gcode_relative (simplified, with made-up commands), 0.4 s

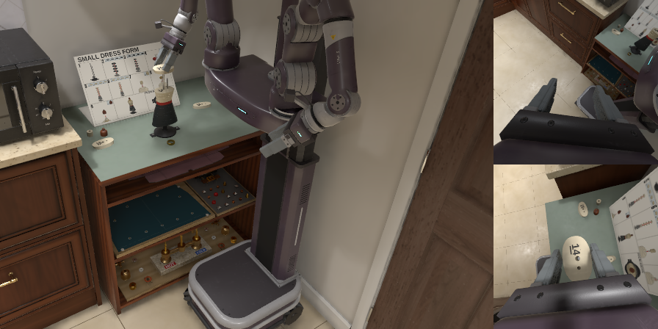R 143 -470 1110, 54 4 -84, 0 -100 -4, 55. L 251 331 1234, 42 -58 -70, -82 -58 -1, 69. Base. Camera 941 1085 1884, -52 -63 -58, -80 59 7

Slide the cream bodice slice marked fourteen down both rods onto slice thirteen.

T1 G91 G1 X0.1 Y-1.9 Z-1.1 A4.4 B0.0 C0.5 S46.1
